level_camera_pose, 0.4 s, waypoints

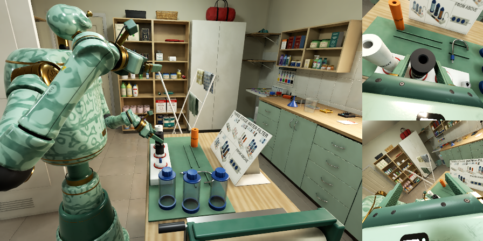R -122 20 636, 33 7 94, 87 36 -33, 110. L -109 448 979, 74 64 21, 23 5 -97, 62. Base. Camera 608, 1 33 94, 100 -2 0
R469505409533507594587536467110 L473612495574564521523505403062 B500500500

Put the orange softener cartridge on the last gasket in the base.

L470596497574565519521504402070
